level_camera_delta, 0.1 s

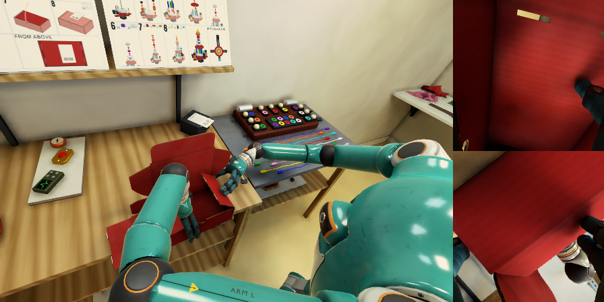R 53 628 500, -68 24 -69, 49 -56 -67, 112, tips 0 -66 145, 12 63 146, -12 63 146. L -43 677 371, 11 99 -1, -64 8 77, 107, tips 0 61 146, 12 -63 147, -12 -63 147. Base. Camera 701, 10 66 74, 99 -15 0

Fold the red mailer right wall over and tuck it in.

R496505493504502500485t500506502i500496502m500500500 L503512496495500496485t500493502i500501499m500503501 B500500500
